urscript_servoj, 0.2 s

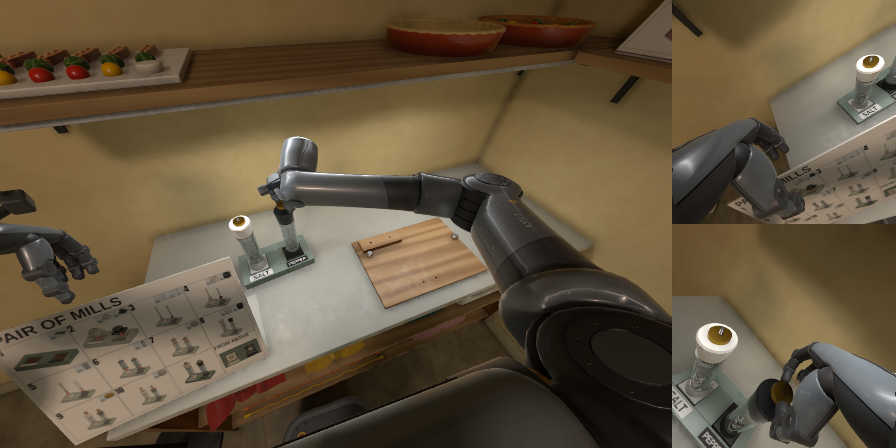R joints 66 44 -67 102 47 -65 55, 632 -10 248, 1 0 -100, 93 36 1, 13, tips 17 25 108, 26 66 109, 6 44 65, -13 42 58. L joints 56 115 -55 114 -79 71 -145, 434 356 337, -34 -9 -94, -90 -26 35, 59, tips 17 -9 124, 27 -85 125, 6 -85 125, -16 -85 121. Torso joints 780. Base. Head -16 47. Camera 127 -22 684, 66 -19 -73, -28 -96 0
servoj([1.1502, 0.7740, -1.1627, 1.7856, 0.8280, -1.1431, 0.9552]) # right
rq_move(219) # right
set_thumb([0.017, 0.025, 0.108]) # right
set_index([0.026, 0.066, 0.109]) # right
set_middle([0.006, 0.044, 0.065]) # right
set_ring([-0.013, 0.042, 0.058]) # right
servoj([0.9831, 2.0052, -0.9620, 1.9901, -1.3791, 1.2377, -2.5357]) # left
rq_move(97) # left
set_thumb([0.017, -0.009, 0.124]) # left
set_index([0.027, -0.085, 0.125]) # left
set_middle([0.006, -0.085, 0.125]) # left
set_ring([-0.016, -0.085, 0.121]) # left
set_torso([0.780])
set_base([0.000, 0.000, 0.0000])
set_head([-0.2797, 0.8202])

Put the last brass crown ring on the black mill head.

servoj([1.1424, 0.7697, -1.1670, 1.7805, 0.8177, -1.1357, 0.9569]) # right
rq_move(255) # right
set_thumb([0.018, 0.027, 0.106]) # right
set_index([0.026, 0.061, 0.107]) # right
set_middle([0.006, 0.044, 0.066]) # right
set_ring([-0.013, 0.041, 0.059]) # right
rq_move(96) # left
set_base([0.000, 0.000, -0.0001])
